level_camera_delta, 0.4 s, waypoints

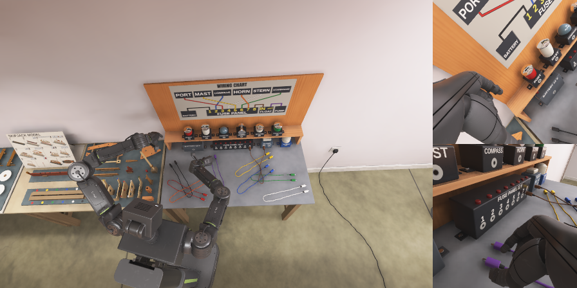R -159 1473 735, -14 82 55, 97 0 25, 15, tips 12 20 104, 13 59 105, 5 37 62, -9 34 55, -18 33 50. L -401 1107 654, 0 100 0, -24 0 -97, 60, tips 13 11 103, 13 -88 104, 5 -37 63, -8 -34 55, -18 -32 50. Base. Camera 1538, -6 87 50, 100 6 0

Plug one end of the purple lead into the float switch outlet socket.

R516550519500500500499t500501500i500500500m500500500r500500500l500500499 L500500500500500500499t500500500i500499500m500500500r500500500l500500500 B500500500
